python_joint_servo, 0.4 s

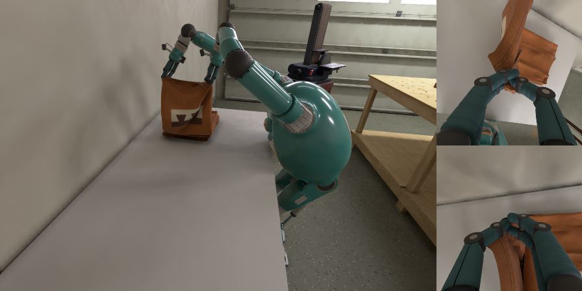R joints 143 28 -70 39 -93 86 -43, 698 27 348, 49 17 -86, -1 -98 -20, 0, tips 0 -7 146, 12 5 147, -12 2 144. L joints 154 54 -79 95 -69 93 5, 482 22 347, 34 -11 -93, 28 -94 21, 0, tips 0 7 144, 12 8 143, -12 -6 147. Torso joints 367. Base. Camera 283 1142 622, 11 -87 -49, -99 -14 4
right.servo_j([2.491, 0.492, -1.226, 0.676, -1.616, 1.503, -0.752])
right.gripper.move(0.000)
right.move_thumb(0.000, -0.007, 0.146)
right.move_index(0.012, 0.005, 0.147)
right.move_middle(-0.012, 0.002, 0.144)
left.servo_j([2.680, 0.950, -1.374, 1.655, -1.210, 1.617, 0.080])
left.gripper.move(0.000)
left.move_thumb(0.000, 0.007, 0.144)
left.move_index(0.012, 0.008, 0.143)
left.move_middle(-0.012, -0.006, 0.147)
torso.move(0.367)
base.move(0.000, 0.000, 0.000)

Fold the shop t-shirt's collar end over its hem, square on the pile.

right.servo_j([2.436, 0.600, -1.224, 0.849, -1.620, 1.489, -0.698])
right.move_thumb(0.000, 0.021, 0.128)
right.move_index(0.012, -0.020, 0.133)
right.move_middle(-0.012, -0.014, 0.135)
left.servo_j([2.665, 0.892, -1.382, 1.654, -1.235, 1.583, 0.127])
left.move_thumb(0.000, -0.004, 0.139)
left.move_index(0.012, 0.010, 0.142)
left.move_middle(-0.012, 0.006, 0.142)
